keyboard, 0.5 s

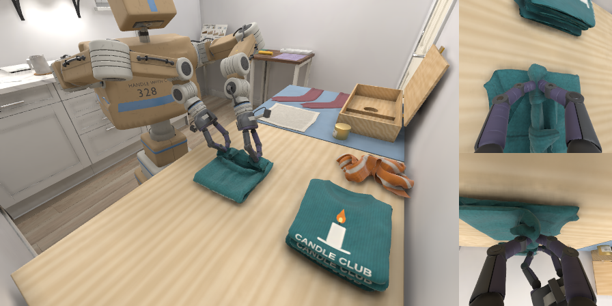R -19 406 618, 58 72 -38, 55 0 84, 0, tips 0 -11 144, 0 6 143. L 84 406 556, 26 78 -57, -50 -40 -77, 1, tips 0 11 144, 0 -6 143. Base. Camera 468, -1 57 82, 100 1 0

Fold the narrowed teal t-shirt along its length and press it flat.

R> d6 f20 w9 k2 e1 j1 L> d4 f21 w6 k2 e1 x1 thumb 0 -1 -1
